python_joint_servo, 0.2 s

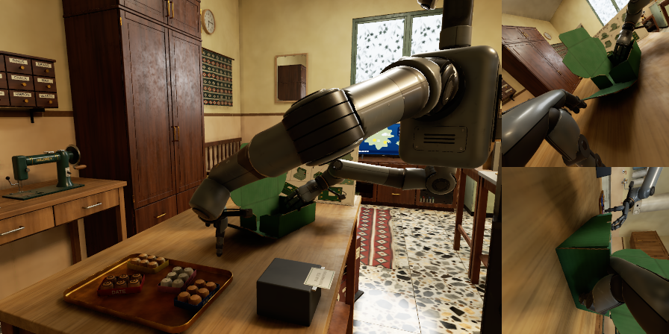R joints 1 23 -16 103 52 -46 -94, 585 -168 33, 73 -1 -69, 5 100 3, 4, tips 17 45 122, 25 65 123, 6 66 124, -14 67 121. L joints 13 77 -37 102 121 -24 -59, 538 305 70, 24 -24 -94, -65 68 -33, 96, tips 17 13 122, 29 -105 124, 6 -107 125, -18 -107 121. Torso joints 693. Camera -72 909 400, 62 -77 -15, -78 -63 -1
right.servo_j([0.023, 0.401, -0.271, 1.803, 0.909, -0.800, -1.635])
right.gripper.move(0.004)
right.move_thumb(0.017, 0.045, 0.122)
right.move_index(0.025, 0.065, 0.123)
right.move_middle(0.006, 0.066, 0.124)
right.move_ring(-0.014, 0.067, 0.121)
left.servo_j([0.233, 1.348, -0.638, 1.788, 2.119, -0.411, -1.036])
left.gripper.move(0.096)
left.move_thumb(0.017, 0.013, 0.122)
left.move_index(0.029, -0.105, 0.124)
left.move_middle(0.006, -0.107, 0.125)
left.move_ring(-0.018, -0.107, 0.121)
torso.move(0.693)

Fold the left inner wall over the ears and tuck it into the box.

right.servo_j([0.011, 0.402, -0.276, 1.781, 0.940, -0.751, -1.706])
right.gripper.move(0.001)
right.move_thumb(0.022, 0.075, 0.105)
right.move_index(0.024, 0.051, 0.119)
right.move_middle(0.006, 0.057, 0.121)
right.move_ring(-0.014, 0.062, 0.119)
left.servo_j([0.232, 1.295, -0.651, 1.744, 2.095, -0.413, -1.058])
